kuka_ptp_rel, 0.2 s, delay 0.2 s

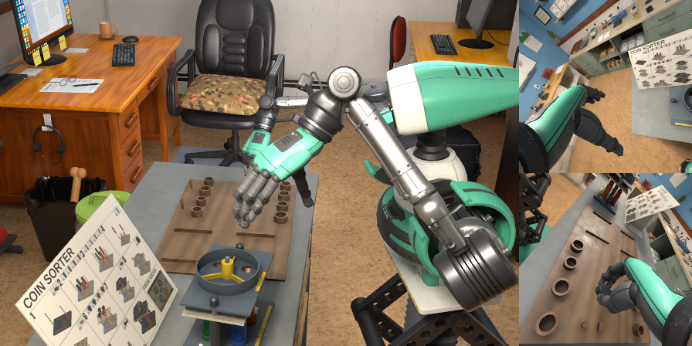R joints 90 101 -93 83 129 -78 -88, 343 -546 87, -1 -1 -100, 46 89 -1, 15, tips 15 32 124, 25 61 125, 5 62 125, -9 40 58, -21 40 53. L joints 140 64 -82 97 -92 110 -136, 424 331 480, 0 -1 -100, -96 -26 0, 96, tips 15 12 123, 21 -106 124, 4 -106 125, -13 -107 122, -28 -104 102. Torso joints 269. Base. Camera 548 1185 977, -10 -89 -45, -99 11 1

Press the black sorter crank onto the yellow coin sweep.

R: PTP_REL {A1 -1.04, A2 1.53, A3 3.50, A4 9.98, A5 -4.36, A6 6.02, A7 15.32}
R: GRIP(0.0)
R: SET_ring({ring_x -0.9, ring_y 0.7, ring_z -0.7})
R: SET_little({little_x -0.6, little_y 0.8, little_z -1.5})
